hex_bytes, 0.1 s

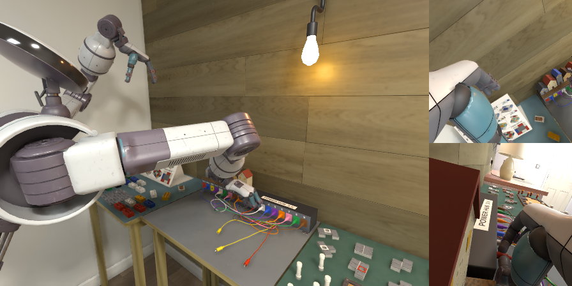R 186 539 949, 43 90 -1, 54 -27 -80, 0, tips 20 44 133, 28 68 136, 9 56 78. L -358 -77 1108, 0 100 0, -69 0 -73, 119, tips 21 14 152, 30 -130 154, 6 -130 154. Base. Camera 570, 0 22 98, 100 2 0

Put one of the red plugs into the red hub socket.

800800800800800800FFF7FF80D7FD7FC7F37FD800800800800800800800800800000800800800800800800800800800800800800
